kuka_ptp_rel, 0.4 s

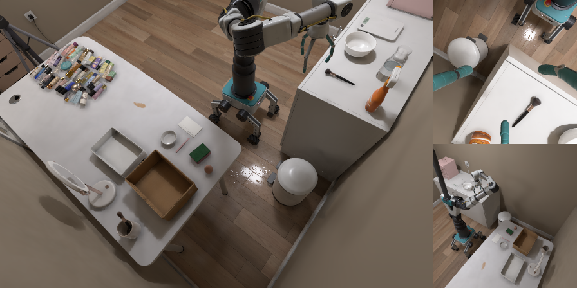R joints 138 44 -113 115 -67 83 156, 445 -123 192, 8 -1 -100, 3 100 -1, 121, tips 0 -66 200, 58 34 200, -58 34 200. Torso joints 244. Base. Camera 627 -1017 1048, -33 31 -89, 82 56 -11

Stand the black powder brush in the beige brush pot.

PTP_REL {A1 -5.10, A2 -12.85, A3 -0.41, A4 -6.63, A5 -6.12, A6 -6.89, A7 8.90}
GRIP(85.9)
SET_thumb({thumb_x 0.0, thumb_y 15.0, thumb_z 0.0})
SET_index({index_x -12.8, index_y -6.5, index_z 0.0})
SET_middle({middle_x 12.8, middle_y -6.4, middle_z 0.0})
SET_torso({t1 0.9})
